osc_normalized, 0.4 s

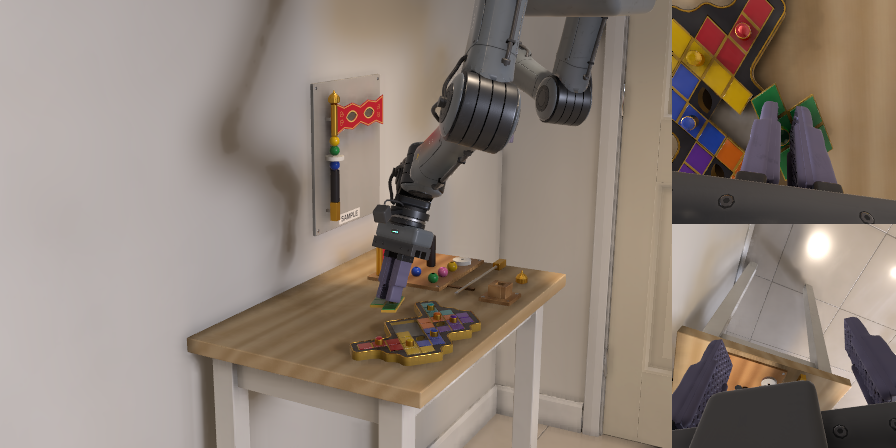R 364 -478 1007, 2 8 -100, -85 -53 -6, 94. L 242 261 835, 10 33 -94, 96 -28 0, 13. Base. Camera -472 1593 1333, 51 -83 -24, -85 -52 -1

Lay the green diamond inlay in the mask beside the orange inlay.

[0.000, 0.000, 0.000, 0.000, 0.000, 0.000, -1.00, -0.167, -0.031, -0.030, -0.004, 0.000, 0.428, 1.00, 0.000, 0.000, 0.000]
